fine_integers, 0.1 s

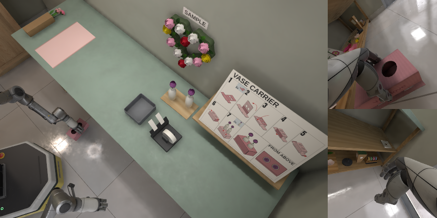R 659 -388 612, -1 0 -100, 93 -38 -1, 55, tips 13 15 134, 25 87 135, 7 87 135, -11 87 131. L 456 304 98, 2 -3 -100, -63 78 -3, 88, tips 10 2 134, 25 -103 136, 7 -102 135, -11 -102 131. Base. Camera 1006 -508 1930, 12 38 -91, 95 -30 0
65858,-38796,61229,-26045,-17509,78,5503,1279,1548,13434,2461,8671,13539,670,8671,13530,-1123,8740,13114,45617,30416,9824,-10440,29538,-470,8840,997,204,13393,2490,-10271,13580,685,-10240,13507,-1102,-10228,13105,0,0,0

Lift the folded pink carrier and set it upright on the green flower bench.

65847,-38792,61243,-26056,-17518,76,5504,1286,1559,13434,2459,8605,13539,667,8609,13526,-1122,8752,13116,45652,29794,10925,-10570,29503,-486,7376,798,-1699,13494,2428,-9566,13682,676,-9567,13502,-1103,-9735,13128,-17,-9,1
